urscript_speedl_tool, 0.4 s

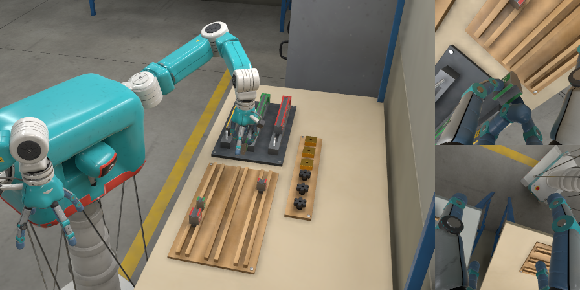R -353 727 769, 0 100 0, 64 1 77, 126, tips 0 -73 123, 72 0 123, 0 72 123, -72 0 123. L 82 886 1326, 0 100 -1, -24 -1 -97, 72, tips 0 102 102, 16 0 126, 0 17 79, -15 0 126. Base. Camera 1871, 0 56 83, 100 0 0

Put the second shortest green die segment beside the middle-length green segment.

speedl(in_tool([0.000, 0.000, 0.000, 0.00, 0.00, 0.00]), a=5) # right
rq_move(0) # right
set_thumb([0.000, 0.000, 0.000]) # right
set_index([0.000, 0.000, 0.000]) # right
set_middle([0.000, 0.000, 0.000]) # right
set_ring([0.000, 0.000, 0.000]) # right
speedl(in_tool([0.001, -0.220, -0.015, 0.00, 0.00, 0.02]), a=5) # left
rq_move(110) # left
set_thumb([0.000, 0.000, 0.000]) # left
set_index([0.000, 0.000, 0.000]) # left
set_middle([0.000, 0.000, 0.000]) # left
set_ring([0.000, 0.000, 0.000]) # left
set_base([0.000, 0.000, 0.000])
